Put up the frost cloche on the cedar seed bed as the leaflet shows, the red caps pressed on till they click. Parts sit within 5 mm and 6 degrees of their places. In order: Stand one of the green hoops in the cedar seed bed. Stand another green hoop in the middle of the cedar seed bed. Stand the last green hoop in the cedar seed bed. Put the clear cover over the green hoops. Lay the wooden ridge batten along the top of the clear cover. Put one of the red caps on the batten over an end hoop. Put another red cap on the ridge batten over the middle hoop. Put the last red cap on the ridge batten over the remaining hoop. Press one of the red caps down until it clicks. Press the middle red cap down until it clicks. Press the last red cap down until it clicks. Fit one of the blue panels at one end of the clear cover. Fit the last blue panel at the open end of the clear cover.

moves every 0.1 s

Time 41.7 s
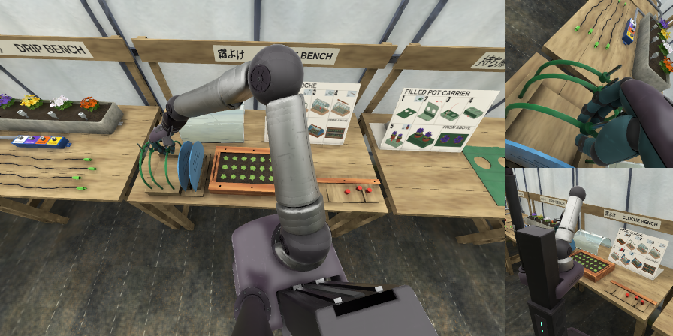C560 R417650358500600500400500504010t515534624i524559625m506559625r490540564l478539558e512551326

Ri499498500r500500497
Rl500501498
Rr500501498
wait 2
R502490500
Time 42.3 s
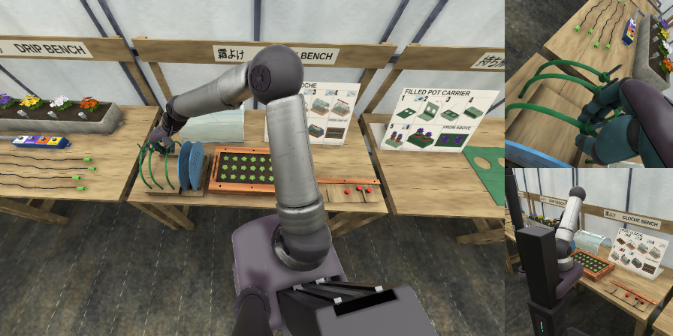C560 R417650358500600500400500504010t515534624i524559625m506559625r490541561l478540555e512551326

R502481500
R502470500
R503462499
R504451499
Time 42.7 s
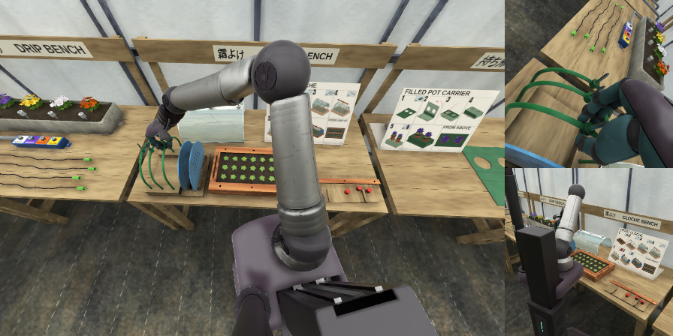C560 R417641358499600500400499504010t515534624i524559625m506559625r490541561l478540555e513548323

R505440499500500499500
R510432499
R516429498
R529434498
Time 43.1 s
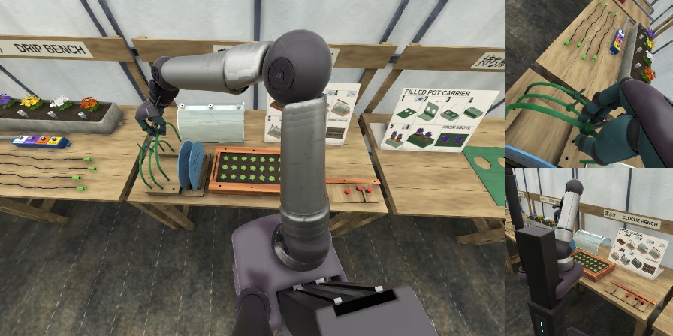C560 R420620358500600500400500504010t515534624i524559625m506559625r490541561l478540555e517541315

R541442498
R555458497500500499500
R565474497
R571491497
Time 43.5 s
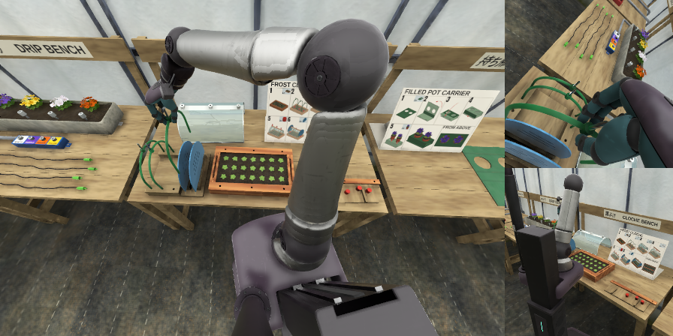C560 R438606357501600501400501504010t515534624i524559625m507559625r490541561l478540555e527534303

R573503498
R574512498
R574516498500500499500
R573519497
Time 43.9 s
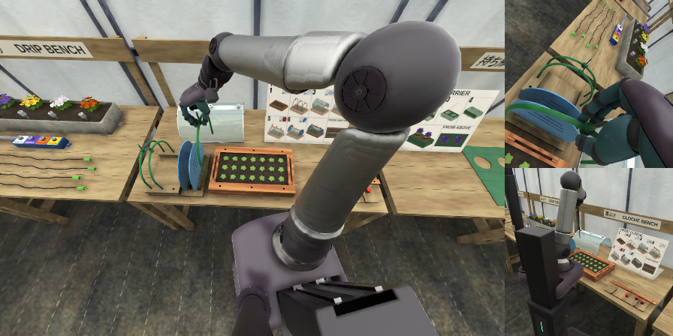C560 R461610357501600501400501504010t515534624i524559625m506559625r490541561l478540555e535530292

R572520497
R572522497499500499500
R572523498t501504499
R572523498
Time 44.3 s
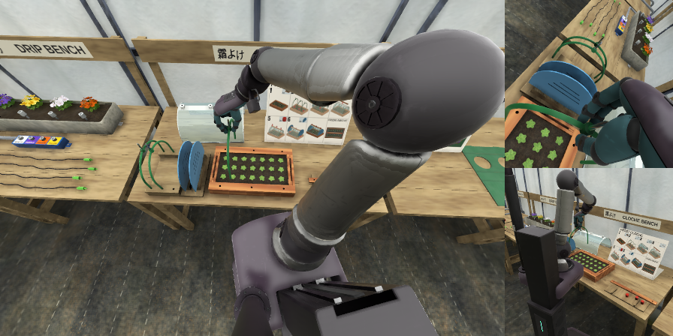C560 R484617357502600500400502504010t515534624i524559625m506559625r490541561l478540555e537529284

R571523498500500499500
R571523499
R571523499500501498500
R571524499
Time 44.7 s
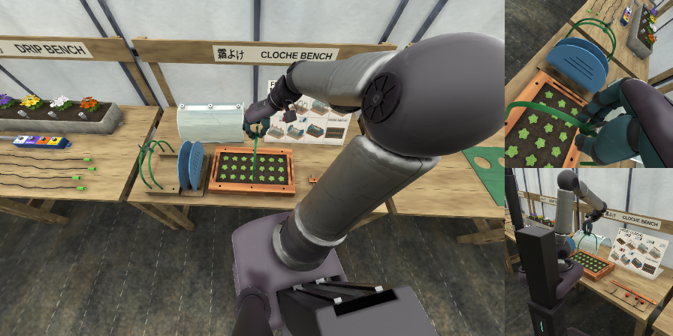C560 R507625357503600500400503505010t516534624i524559625m506559625r490541561l478540555e540529283

R571524499
R568525499
R564524500
R552520500
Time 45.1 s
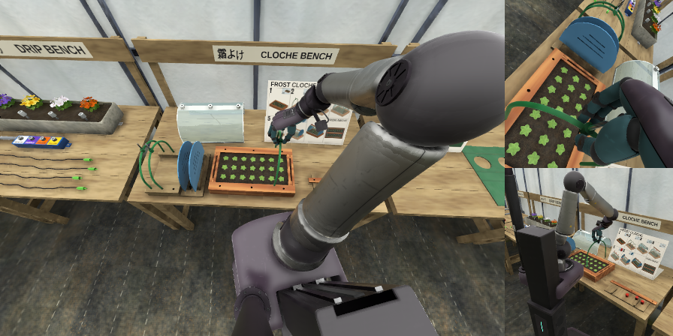C560 R529633357503600500400503505010t516534624i524559625m506559625r490541561l478540555e545530287

R538516500
R521509499
R510504499
hold
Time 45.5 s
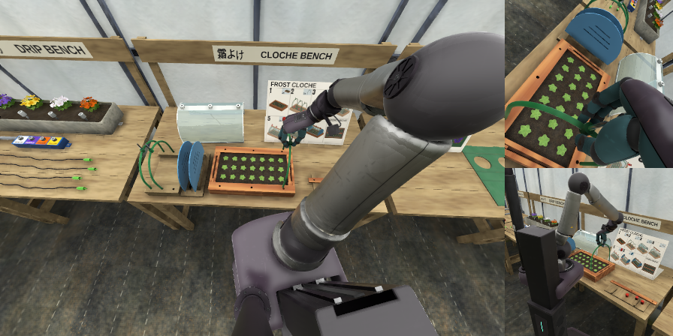C560 R536637357503600500400503505010t516534624i524559625m506559625r490541561l478540555e549531290

hold
hold
hold
hold
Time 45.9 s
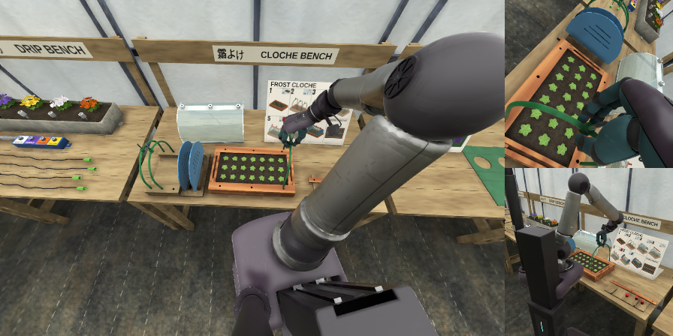C560 R537637357504600500400504505010t516534624i524559625m506559625r490541561l478540555e549531290

R499500500
hold
hold
R499499499
hold
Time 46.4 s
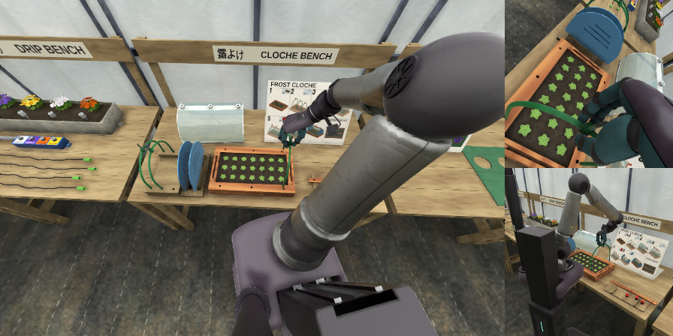C560 R536637357504600500400504505010t516534624i524559625m506559625r490541561l478540555e550532290

hold
R500501499500498500500
R500503500499497500500
R500505500499496499500
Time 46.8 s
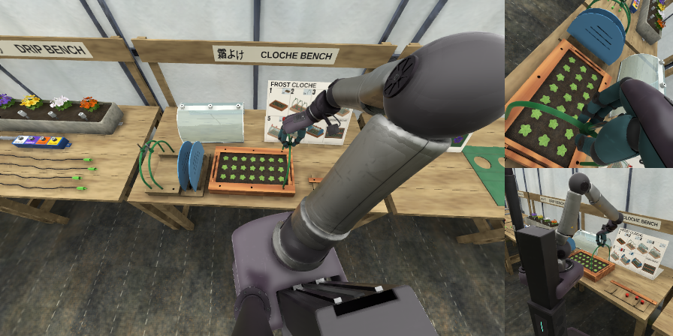C560 R536637357504600500400504503010t516534624i524559625m506559625r490541561l478540555e550532291

R500506501499497499500
R500507500
R500507499499499500500
R500508499
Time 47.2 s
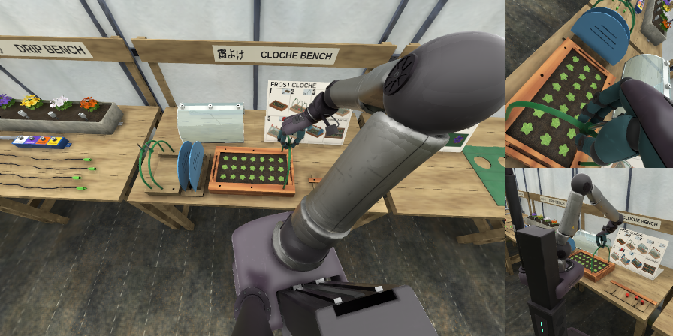C560 R536640357505600499400505501010t516534624i524559625m506559625r490541561l478540555e551533293

R500508499
hold
R500503499
hold
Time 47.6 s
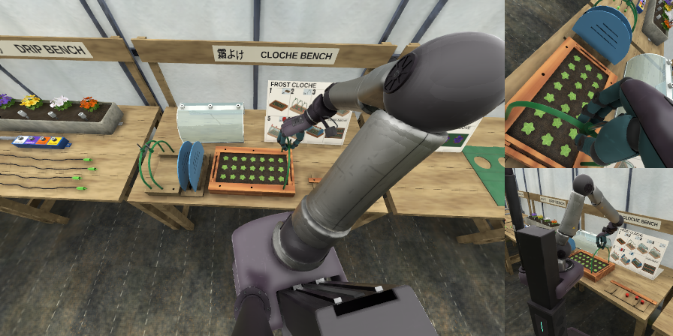C560 R536642357504600498400504501010t516534624i524559625m506559625r490541561l478540555e552533294

hold
R500499499
hold
R500502499
R500508499
R499514499
